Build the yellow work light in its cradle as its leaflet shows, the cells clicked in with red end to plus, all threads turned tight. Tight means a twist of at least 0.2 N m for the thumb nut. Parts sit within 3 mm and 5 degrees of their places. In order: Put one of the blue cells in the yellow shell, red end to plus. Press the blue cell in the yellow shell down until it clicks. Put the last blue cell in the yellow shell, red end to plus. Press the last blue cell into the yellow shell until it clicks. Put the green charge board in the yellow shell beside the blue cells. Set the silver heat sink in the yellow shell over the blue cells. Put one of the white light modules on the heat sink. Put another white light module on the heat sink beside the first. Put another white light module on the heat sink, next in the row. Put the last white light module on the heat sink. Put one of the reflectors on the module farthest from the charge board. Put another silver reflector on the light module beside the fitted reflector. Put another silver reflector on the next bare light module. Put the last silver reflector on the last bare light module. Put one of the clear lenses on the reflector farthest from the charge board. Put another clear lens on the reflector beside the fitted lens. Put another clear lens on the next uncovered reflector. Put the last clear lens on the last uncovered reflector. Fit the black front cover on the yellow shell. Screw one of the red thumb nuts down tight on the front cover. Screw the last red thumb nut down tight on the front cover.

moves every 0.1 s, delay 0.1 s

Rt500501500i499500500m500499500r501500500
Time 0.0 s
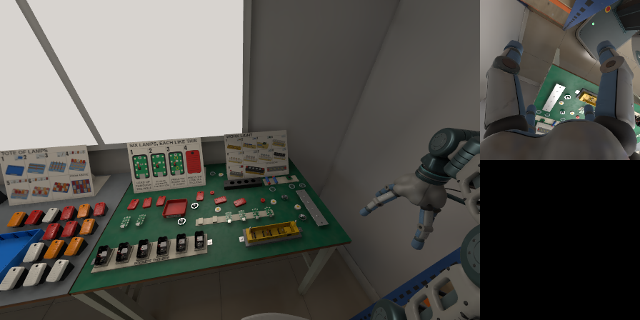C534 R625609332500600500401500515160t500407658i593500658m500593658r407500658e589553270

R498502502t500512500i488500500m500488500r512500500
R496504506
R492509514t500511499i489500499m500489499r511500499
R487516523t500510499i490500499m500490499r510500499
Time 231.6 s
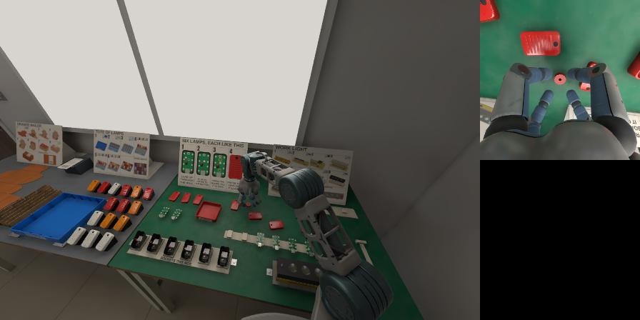C534 R510666396500600500429500571046t500467657i532500658m500532657r468500657e543581334

hold
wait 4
R500502500t500504500i495500500m500495500r505500500
R500505500
R500510500t500505500i495500500m500495500
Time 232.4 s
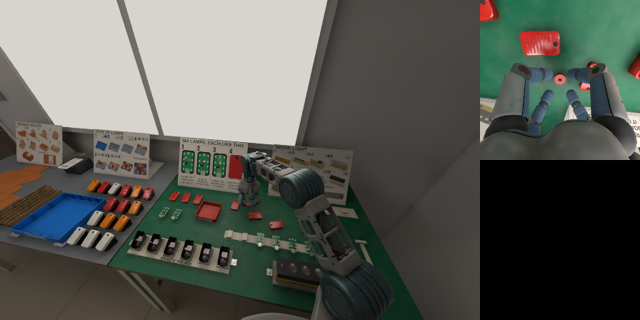C534 R510667396500600500429500571042t500469657i530500658m500530657r469500657e543581334

R500513500t500505500i495500500m500495500r505500500
R500511500t500505500i495500500m500495500r505500500
R500508500t500505500i495500500m500495500r505500500
Rt500505500i495500500m500495500r505500500
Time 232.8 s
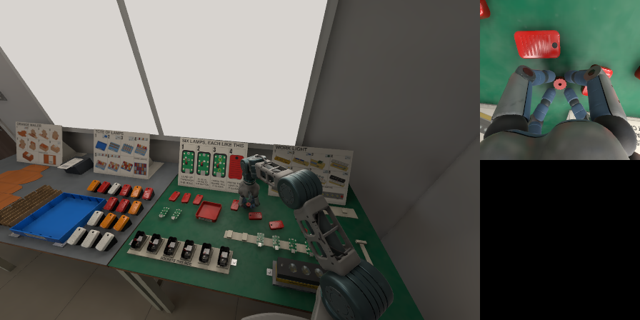C534 R510671396500600500429500571030t500475657i524500658m500524657r475500657e542583335

Rt500505500i495500500m500495500r505500500
Rt500505500i495500500m500495500r505500500
Rt500501500i497500500m500499500r505500500
Rt500502499i495500498m500495498r504500498
Rt500505497i491500495m500491495r508500495
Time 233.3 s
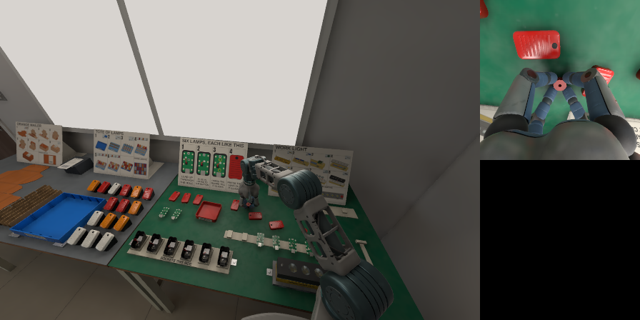C534 R510672396500600500429500571023t500479658i520500658m500521658r480500658e542583335

Rt500508496i487500493m500487493r512500493
hold
hold
R500498500m500489495r511500495
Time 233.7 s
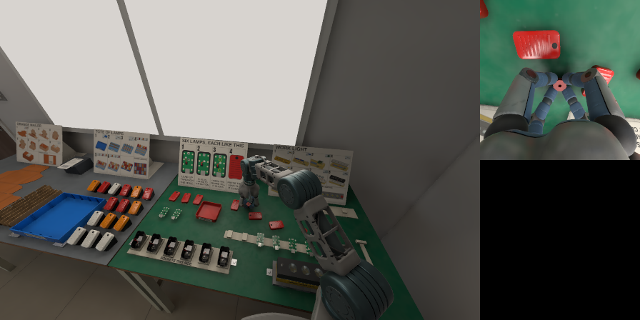C534 R510672396500600500429500571020t500480657i519500657m500519657r480500657e542583335

R500496500
R500491500
R500485499500498500500
R502476493499491500500
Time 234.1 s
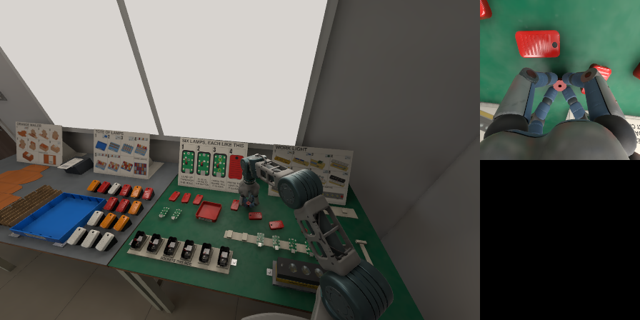C534 R510669396500600501429500571020t500480657i519500657m500519657r480500657e542583335

R504470485499483500500e510486484
R509475472500475500500
R512483461500469500500
R513489455500467500500
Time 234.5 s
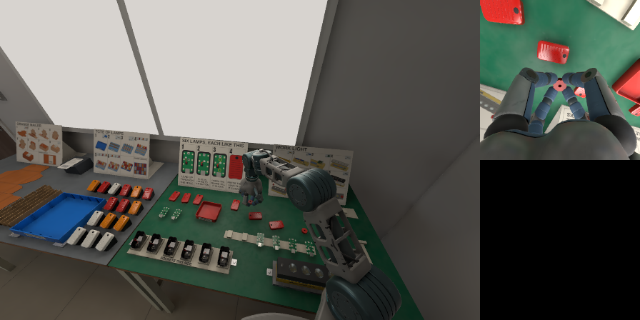C534 R513659387500600501412500548020t500480657i519500657m500519657r480500657e546576328

R513492454499466500500
R513493453499466499500
R513493454499466499500
R513493454499467500500
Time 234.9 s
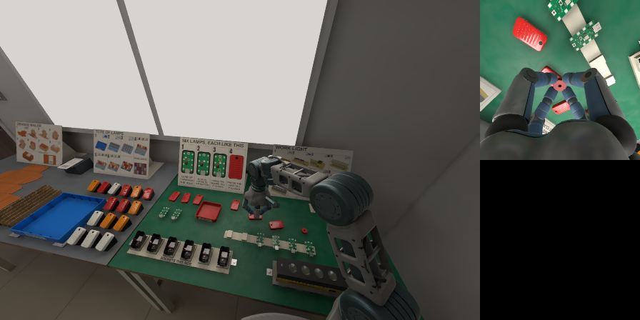C534 R518655367500600501400500499020t500481657i519500657m500519657r480500657e555567312

R513493454499467500500
R513493453499466500500
R513493453499466499500
R513493454499467499500
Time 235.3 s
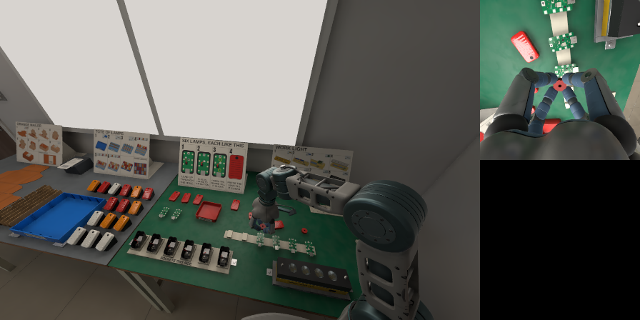C534 R524652348500600501413500451020t500481657i519500657m500519657r480500657e563559296

R513492454499467500500
R513492454499466500500
R513493455499467499500
R512494458499469499500e520495467
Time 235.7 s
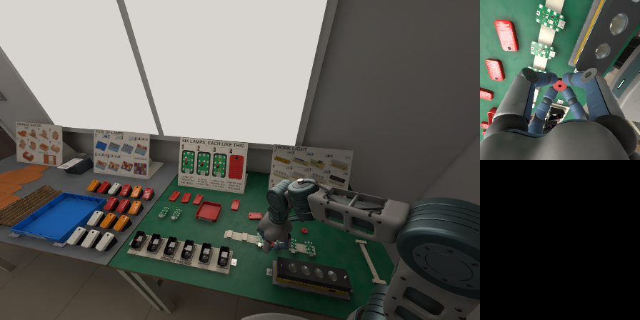C534 R530649328500600501447501415020t500481657i519500657m500519657r480500657e572554280

R510494463499473500500e518497470
R508495472499480500500
R505498483499487500500
R502500493499494500500
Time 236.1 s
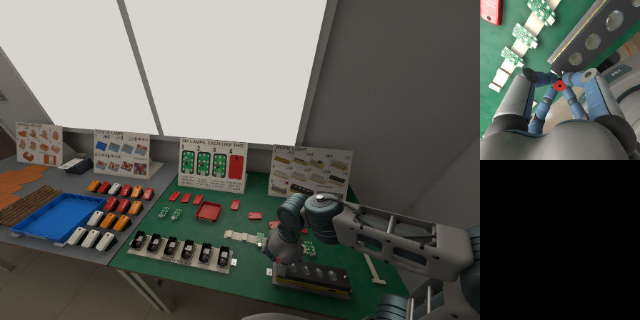C534 R534647314500600501479501402020t500481657i519500657m500519657r480500657e581553268

hold
R500500500
hold
hold
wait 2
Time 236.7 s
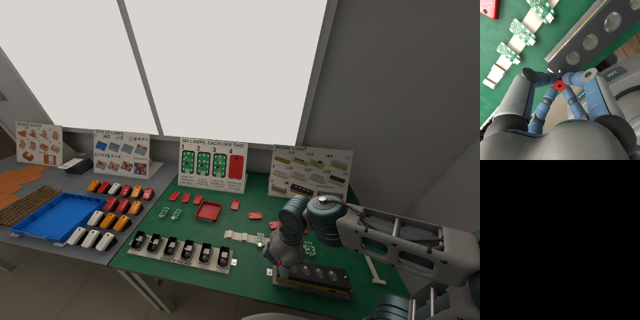C534 R534647313500600500482500402020t500481657i519500657m500519657r480500657e582553267

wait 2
R500500500500499500500
R501500500500497500500
R502501501500494500500
R503502502500491500500
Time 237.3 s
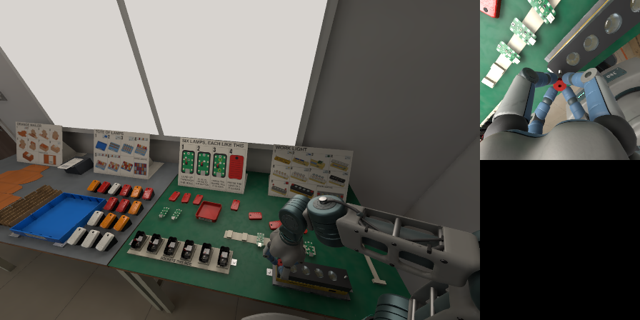C534 R535647313500600500485500401020t500481657i519500657m500519657r480500657e582553267

R503502502500489500500
R503502502500488500500
R503502503500487500500
R503503503500487500500
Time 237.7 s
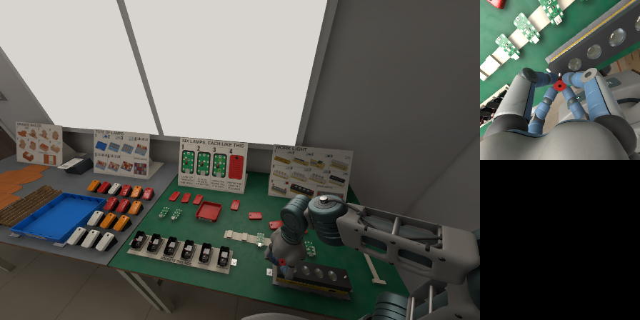C534 R536648314500600500502500400020t500481657i519500657m500519657r480500657e582553267

R503503502500490500500
R503504501500493500500
R501504501501495500500
R500505500
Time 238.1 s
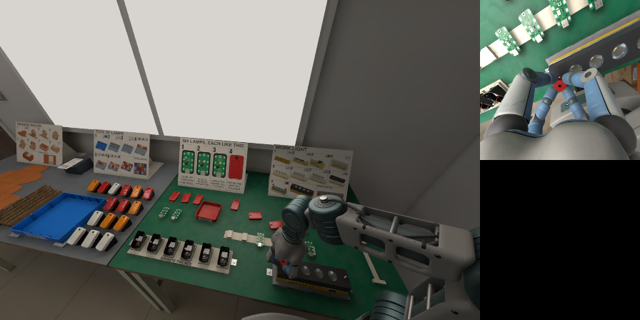C534 R537650315500600500516500401020t500481657i519500657m500519657r480500657e582553268

R500505500
R500505500
R500504500
R500504500
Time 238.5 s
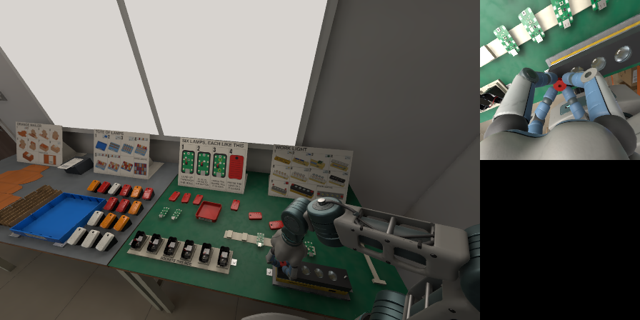C534 R537652315500600500517500401020t500481657i519500657m500519657r480500657e581553268

R500504500
hold
hold
hold
R500500500500522500500
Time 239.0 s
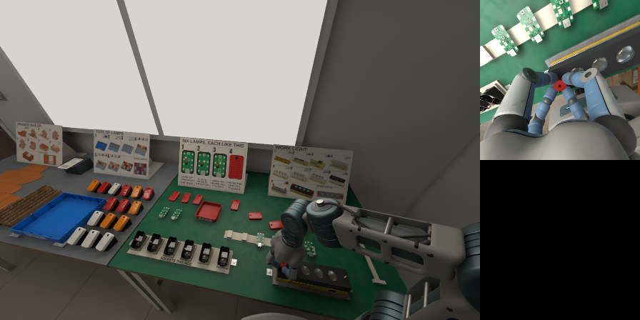C534 R537653315500600500517500401020t500481657i519500657m500519657r480500657e581553269

R500500500500543500500
R500500500499552500500
R500500500499553500500e495501496
R500500500500554500500
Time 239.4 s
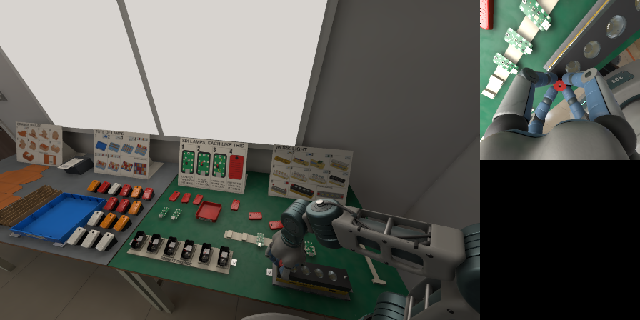C534 R537653314500600500468500405020t500481657i519500657m500519657r480500657e580553269

R500500500500554500500
R500500500500553500500
R500500500500553500500
R500500500500553500500e502500502
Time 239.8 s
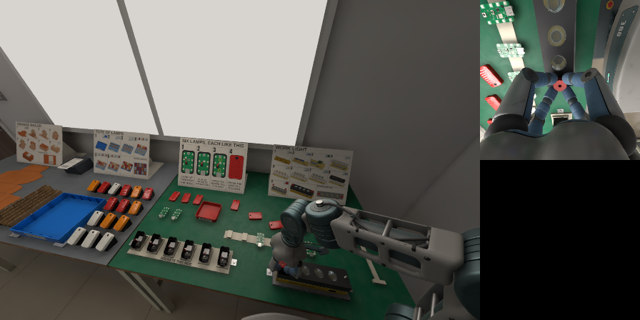C534 R537653314500600500410500456020t500481657i519500657m500519657r480500657e579553267

R500500500500553500500
R500500500499553500500
R500500499500553500500e500499501
R500500500500553500500
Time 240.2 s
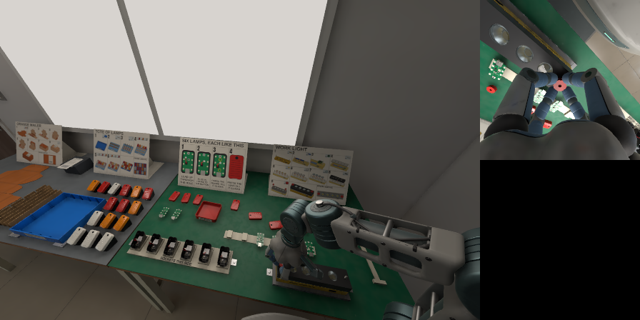C534 R537653314500600500406500533020t500481657i519500657m500519657r480500657e579553267

R500500501500553501500
R500500500500553501500
R499500500500553500500
R499500500500553500500e502499504
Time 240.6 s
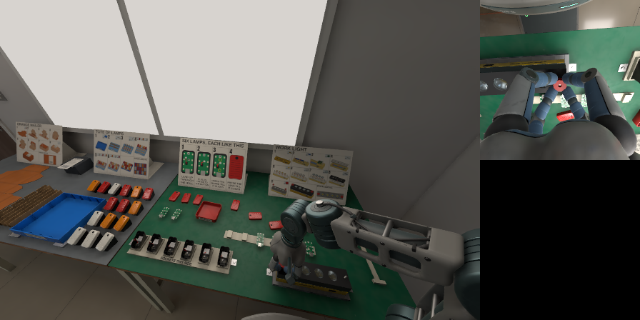C534 R537653314500600500456500590020t500481657i519500657m500519657r480500657e579553267

R500500500500553500500
R500500501500553501500
R500500500500554500500
R500500500500553500500
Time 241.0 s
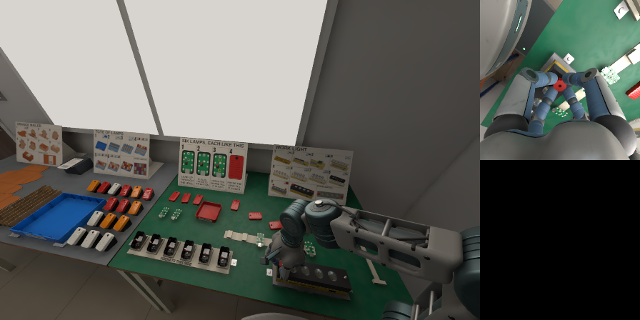C534 R537653314500600500532500595020t500481657i519500657m500519657r480500657e579553267

R500500501500553500500e501500501
R500500500500553501500
R500500501500553501500
R500500500500554500500
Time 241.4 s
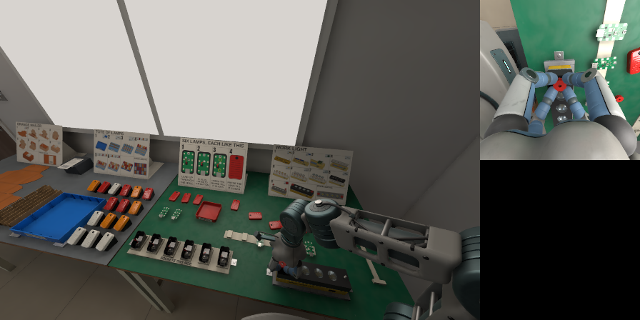C534 R537653314500600500590500544020t500481657i519500657m500519657r480500657e579553267

R500500500500553500500
R500500501500553500500
R500500500500550500500
R500500500500532500500
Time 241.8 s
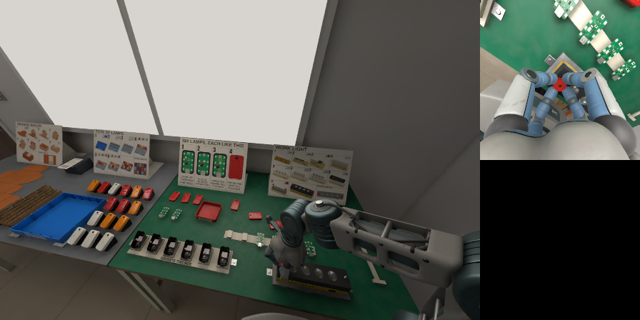C534 R537653315500600500595500467020t500481657i519500657m500519657r480500657e578554266

hold
hold
R500500501500500500500
hold
hold
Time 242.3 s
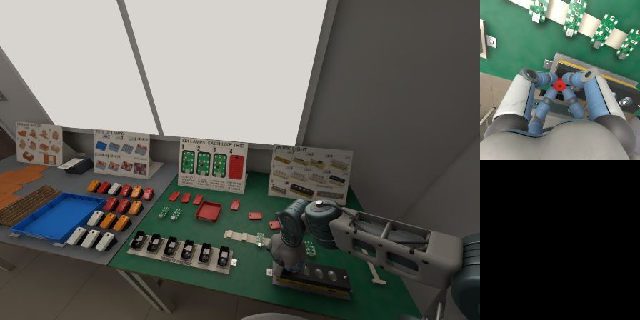C534 R537653315500600500582500442020t500481657i519500657m500519657r480500657e578554266

R500499500t500503498i494500497m500494497r506500497
R500498500500496500500t500499500i501500500m500499500r501500500
R500498500500477500500t500498500i502500500m500502500r498500500
R500498500500456500500t500496500i504500500m500504500r496500500
R500499500500446500500t500496500i504500500m500504500r495500500
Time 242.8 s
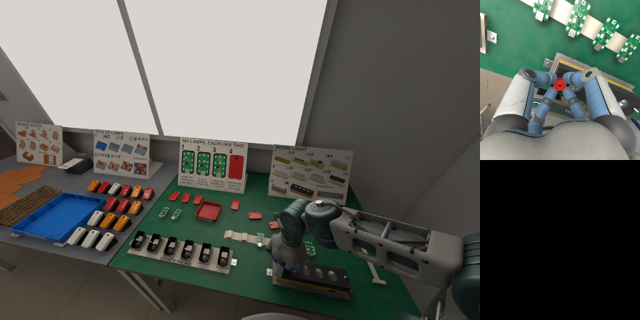C534 R537653315500600500589500454023t500479657i521500658m500521658r479500657e578554266

R500500500500444500500
R500500500500444500500t500498500i503500500m500503500
R500500500500444500500
R500500500500443500500t500499500
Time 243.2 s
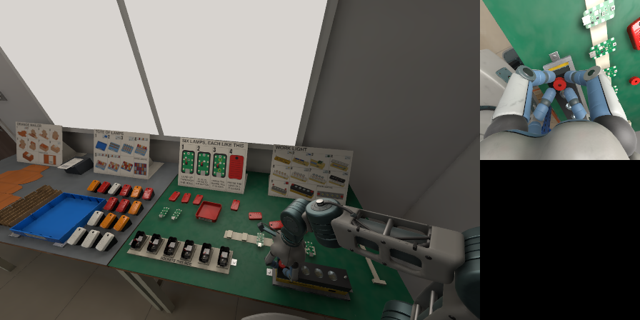C534 R537652315500600500595500533031t500475657i525500658m500525658r474500657e580553268

R500500500500443500500i501500500m500501500
R500500500500444499500
R500500499500444499500
R500500500500444500500
